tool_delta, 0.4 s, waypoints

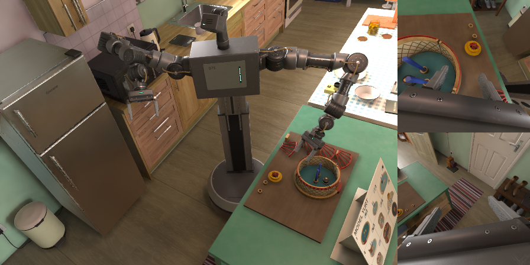R -400 900 1058, 7 64 -77, -94 -21 -27, 110. L 358 1300 1059, -58 75 -32, -49 0 87, 71. Base. Camera 1437, -11 70 71, 99 15 0

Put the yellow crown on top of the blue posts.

R500500500 L548532546534495461500 B500500500
